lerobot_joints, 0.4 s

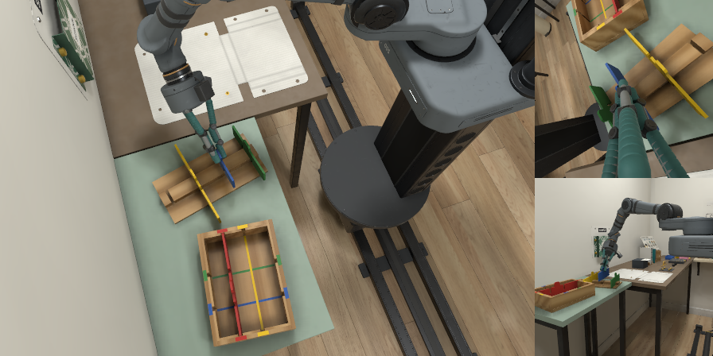R joints 18 -1 69 78 -115 -79 54, 585 25 96, -14 70 -70, 98 20 0, 10. Torso joints 807. Base. Camera 602 475 1024, -11 -36 -93, -95 32 -1
{"j1.pos": 18.4, "j2.pos": -0.7, "j3.pos": 68.7, "j4.pos": 77.7, "j5.pos": -114.6, "j6.pos": -79.5, "j7.pos": 54.0, "grip.pos": 8, "t1.pos": 807.2, "forward.pos": 0.0, "left.pos": 0.0, "turn_left.pos": 0.0}

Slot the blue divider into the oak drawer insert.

{"j1.pos": 16.3, "j2.pos": 0.0, "j3.pos": 52.9, "j4.pos": 100.2, "j5.pos": -105.4, "j6.pos": -67.4, "j7.pos": 50.0, "grip.pos": 0, "t1.pos": 807.2, "forward.pos": 0.0, "left.pos": 0.1, "turn_left.pos": 0.0}
